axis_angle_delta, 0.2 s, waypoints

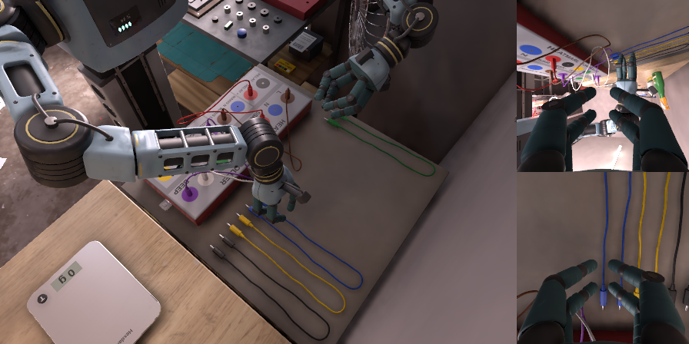R 561 -80 38, 21 1 -98, 3 -100 0, 13, tips 19 -15 130, 19 15 130, -19 15 130, -19 -15 130. L 532 121 180, -30 -81 -50, 89 -42 15, 18, tips 19 17 131, 19 -17 131, -19 -17 131, -19 17 131. Base. Camera 745 -328 751, -34 35 -87, 77 64 -4

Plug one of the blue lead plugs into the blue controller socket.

right position: 0.0 0.0 -0.2; rotation: 0.33 -0.93 0.18 0.1; gripper: 0.6; thumb: 0.0 0.0 0.0; index: 0.0 -0.2 -0.1; middle: 0.0 -0.2 0.0; ring: 0.0 0.2 0.0
left position: 0.0 0.0 0.0; thumb: 0.0 0.0 0.0; index: 0.0 0.0 0.0; middle: 0.0 0.1 0.0; ring: 0.0 0.0 0.0
base: 0.0 0.0 0.0
